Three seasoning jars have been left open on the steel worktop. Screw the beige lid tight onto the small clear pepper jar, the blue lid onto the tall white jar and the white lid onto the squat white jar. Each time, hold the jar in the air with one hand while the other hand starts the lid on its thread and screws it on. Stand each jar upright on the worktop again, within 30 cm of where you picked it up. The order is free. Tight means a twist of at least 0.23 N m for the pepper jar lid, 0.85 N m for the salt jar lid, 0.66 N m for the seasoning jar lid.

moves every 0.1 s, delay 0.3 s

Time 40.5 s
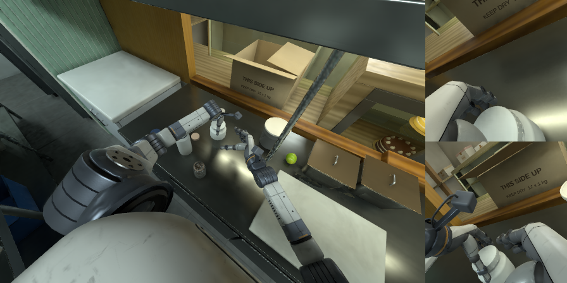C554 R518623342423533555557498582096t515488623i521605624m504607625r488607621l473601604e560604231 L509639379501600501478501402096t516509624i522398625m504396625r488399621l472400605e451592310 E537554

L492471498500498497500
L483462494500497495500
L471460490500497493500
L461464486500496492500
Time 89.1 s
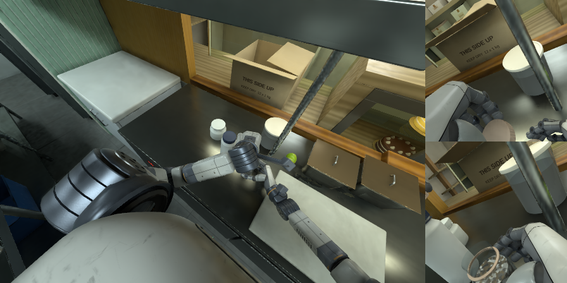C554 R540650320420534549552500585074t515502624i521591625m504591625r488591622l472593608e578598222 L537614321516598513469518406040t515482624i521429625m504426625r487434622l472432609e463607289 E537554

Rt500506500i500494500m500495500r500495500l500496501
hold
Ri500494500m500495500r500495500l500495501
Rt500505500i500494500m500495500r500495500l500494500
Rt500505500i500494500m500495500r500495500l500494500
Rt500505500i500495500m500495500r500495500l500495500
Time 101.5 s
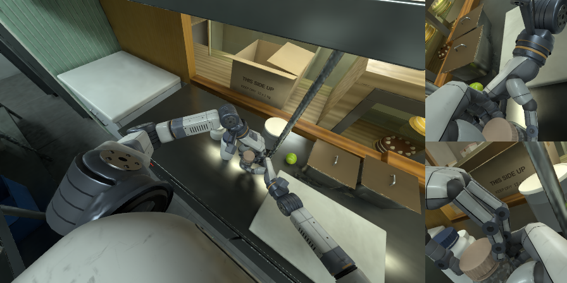C554 R536636322421535550552494585045t514517624i520576626m504578625r487578622l472572609e579599217 L537624322500600500403500523038t516482624i522429625m504428625r487434621l472432609e449585315 E537554

L499501501500519500500t499465489
L499501500500519500500
L499501500500519500500
L499501501500519501500t495465489
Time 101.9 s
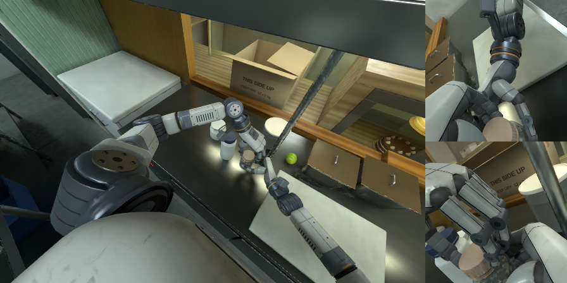C554 R536636322421535551552494585045t515517624i520576626m504578625r487578622l472572609e579599217 L536623322501600499416501555038t519481624i520428625m504429625r487434621l472432609e454581320 E537554

L499501501500517501500
L499501500500512500500
L499501500500509500500t492466489
L499501500500508500500
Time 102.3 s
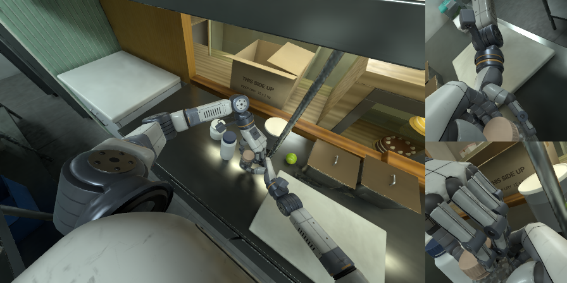C554 R536636322422535551553494585045t515517624i520576626m503578625r487577622l472572609e578599217 L536623322501600499434501575038t521481624i520428625m503429625r487434621l472432609e460580321 E537554

R500500500500500500500 L500500500500498500500
Lt491466489i501524493
hold
hold
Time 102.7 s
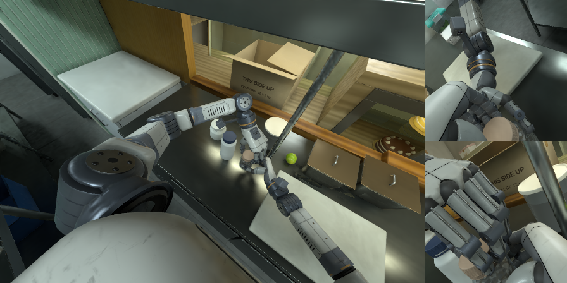C555 R536636323422536551553494585045t516517624i520576626m503578625r487577621l472572609e578599217 L536624322501600499442501581038t520481624i519428625m503429625r487434621l472432609e463580322 E537554

hold
Lt494479495i500514496m501509497
Lt499496500i500503500m500502500
Lt500502500i500498500m500498500r500498500l500498500
Lt500503500i500496500m500496500r500496500l500496500
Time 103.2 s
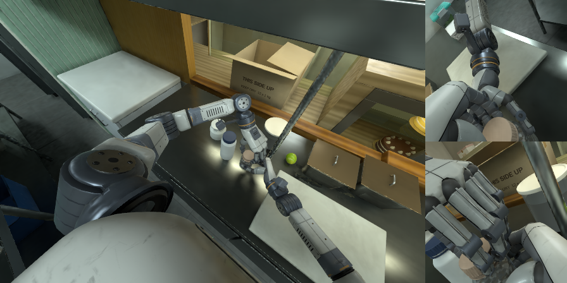C555 R536636323422536552554495584045t516517624i520576626m503578625r487577621l472572609e577600216 L536624322501600499438501578038t518481624i521428626m503428626r487434621l472432609e462580321 E537554

Lt498506499i500493499m500492499r500488500l500488500
Lt497514499i500485499m501484499r500484501l500483500
Lt497510500i500488500m501488500r500484500l501486500
Lt498505501i500494500m501494500
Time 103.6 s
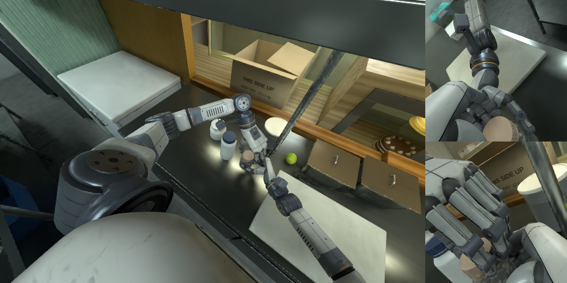C554 R536636323422536551553494585045t515517624i520576626m504578625r487577622l472572609e577600217 L536624322501600499439501579045t519484624i521424626m503425626r487431621l472429609e462580321 E537554

Lt499499501
Lt499498500l500498500
L500496500i500501500
R500501500 L500488500
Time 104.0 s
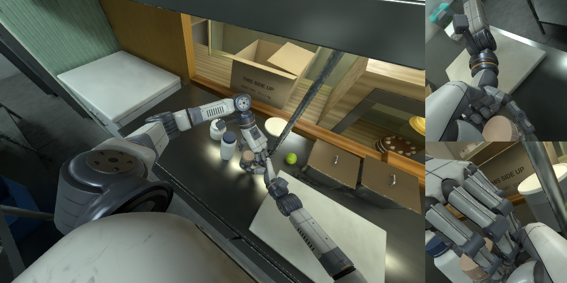C554 R536636322422536551553494585045t515517624i520576626m504578625r487577622l472572609e578599217 L536624322501600499439501579068t516495624i521412625m504412625r487414621l473413609e462580321 E537554

R500505500 L500480500501498499500
R500511499 L499476498502495496500
R500516499 L497474496503491493500
R501518499 L495475494504487491500
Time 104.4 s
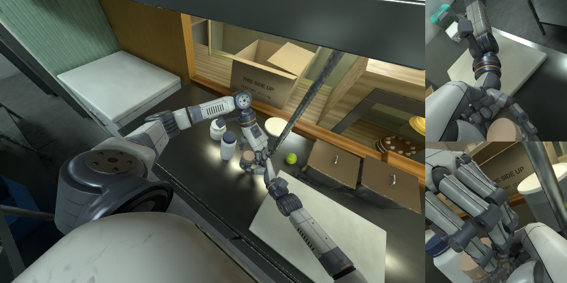C554 R536637322422536551553494585045t515517624i520576626m504578625r487577622l472572609e578599217 L536620322501600499439501579065t515493624i521413625m504413625r487413621l473411609e462579322 E537554

R501518499 L494477492505484488500
R500516498 L494481490506482487500
R500513499 L494484490506482487500
R500510499 L495488491505485489500
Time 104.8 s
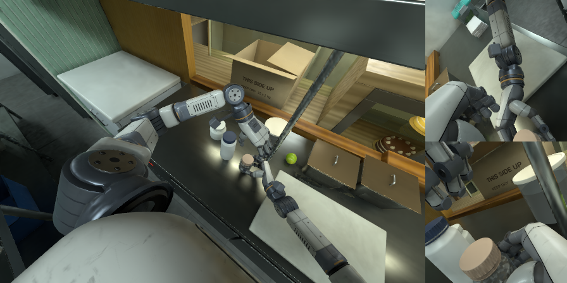C555 R536644322422535551553494585045t515517624i520576626m504578625r487578622l472572609e577600219 L535609320512599506427505568065t515493624i521413625m504413625r487413621l473411609e453577322 E537554

R500505500 L497492493503490492500
R500503500 L499497497501495495500
hold
L500500500
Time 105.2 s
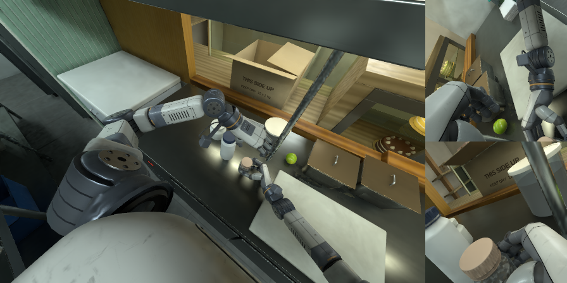C554 R536649322422535551553494585045t515517624i520576626m504578625r487578622l472572609e575600222 L533603317526595519414514550065t515493624i521413625m504413625r487413621l473411609e438575318 E537554

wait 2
Rt501539487i500477494m501487497r501494499
Rt500517497i500490498m500494499r501497500
Rt500499500i500501500m500501500r500501500l500501500
Rt500498500i500503500m500503500r500503500l500503500
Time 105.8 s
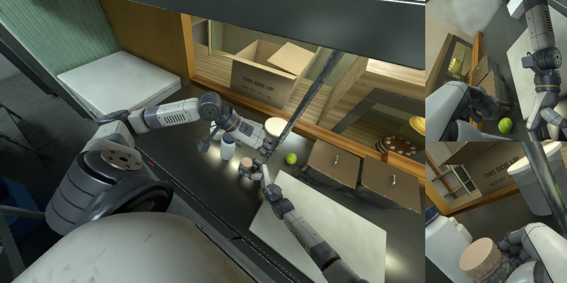C554 R536650322422535551553494585045t515517624i520576626m504578625r487577622l472572609e575600222 L533602316529594520413516547065t515493624i521413625m504413625r487413621l473411609e435574316 E537554

R500500500t500496500i500505500m500505500r500505500l500505500
Rt500486499i500514500m500514500r500514500l500517500
Rt500483499i500520499m500516500r500515500l501518499
Rt500489500i500512500m500509500r500510500
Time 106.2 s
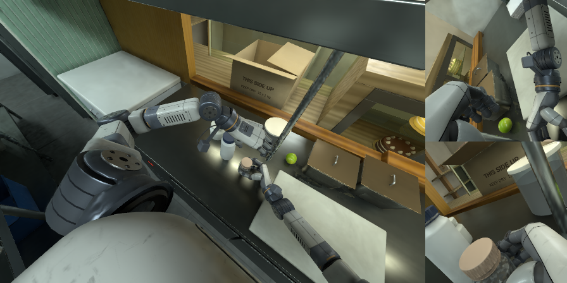C554 R536650322422536551553494585051t515514624i521579626m504581625r487580622l472574609e575600222 L533602316529594520413516547065t515493624i521413625m504413625r487413621l473411609e435574316 E537554

Rt500497500i500503499l500506498
Ri500497500
Rm500499500
R505496497t500501500
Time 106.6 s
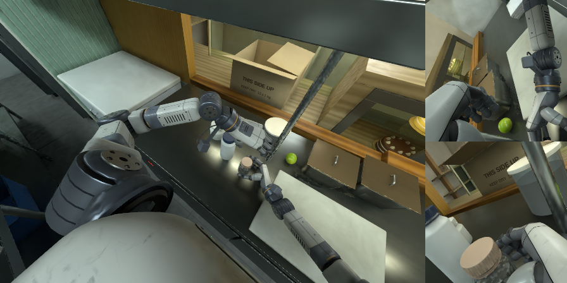C554 R536650322422536551553494585082t515498624i521596625m504595626r487594622l473592608e575600222 L533602316529594520413516547065t515493624i521413625m504413625r487413621l473411609e435574316 E537554

R512491492
R519485488
R524480485
R526477483
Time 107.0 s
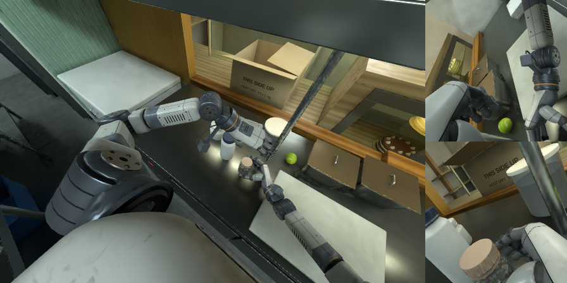C555 R538648321422536551553494585079t515500624i521594625m504594626r487594622l472595607e575600221 L533602316529594520413516547065t515493624i521413625m504413625r487413621l473411609e435574316 E537554

R526476482
R522478485
R519480488
R511488493
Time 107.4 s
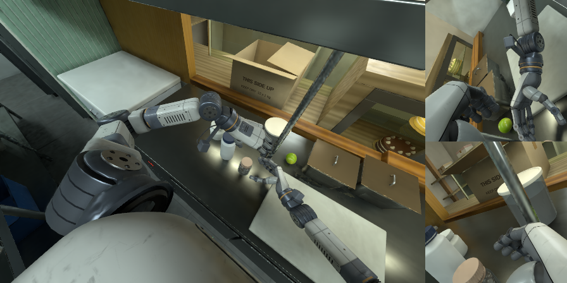C554 R548639314422536551553494585078t515500624i521593625m504594626r487594622l472595607e585594213 L533602316529594520413516547065t515493624i521413625m504413625r487413621l473411609e435574316 E537554

R504496497
hold
hold
hold
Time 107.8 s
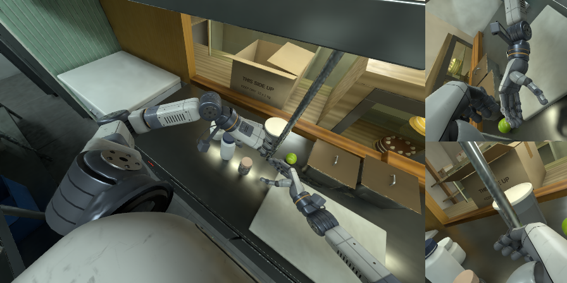C554 R555633309422536551553494585078t515500624i521593625m504594626r487594622l472595607e592587207 L533602316529594520413516547065t515493624i521413625m504413625r487413621l473411609e435574316 E537554

hold
hold
hold
hold
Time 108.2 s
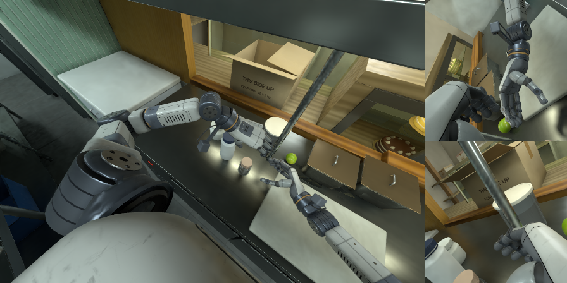C554 R555633309422536551553494585078t515500624i521593625m504594626r487594622l472595607e592587207 L533602316529594520413516547065t515493624i521413625m504413625r487413621l473411609e435574316 E537554

hold
hold
hold
hold
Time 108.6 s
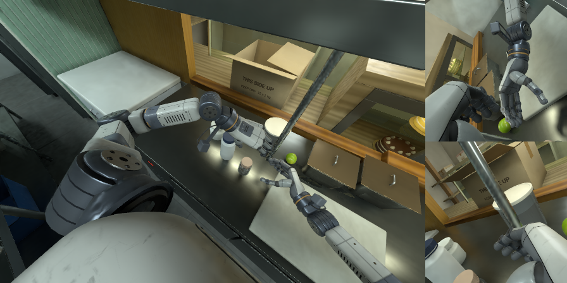C554 R555633309422536551553494585078t515500624i521593625m504594626r487594622l472595607e592587207 L533602316529594520413516547065t515493624i521413625m504413625r487413621l473411609e435574316 E537554

done
